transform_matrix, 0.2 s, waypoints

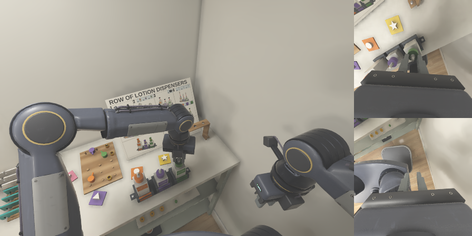R 169 -271 240, 0 0 -100, 0 -100 0, 20. L 400 -84 132, 0 0 -100, -29 -96 0, 22. Base. Camera 52 -16 697, 71 -12 -69, -17 -98 0
right matrix: 1.000 -0.005 -0.002 0.169 -0.005 -1.000 0.000 -0.271 -0.002 0.001 -1.000 0.240; gripper: 0.020
left matrix: 0.956 -0.294 -0.001 0.400 -0.294 -0.956 0.002 -0.084 -0.002 -0.001 -1.000 0.132; gripper: 0.022
base: 0.000 0.000 0.000

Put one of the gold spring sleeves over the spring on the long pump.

right matrix: 1.000 -0.004 -0.001 0.169 -0.004 -1.000 -0.002 -0.271 -0.001 0.002 -1.000 0.240
left matrix: 0.953 -0.302 -0.002 0.402 -0.302 -0.953 0.002 -0.079 -0.002 -0.002 -1.000 0.155
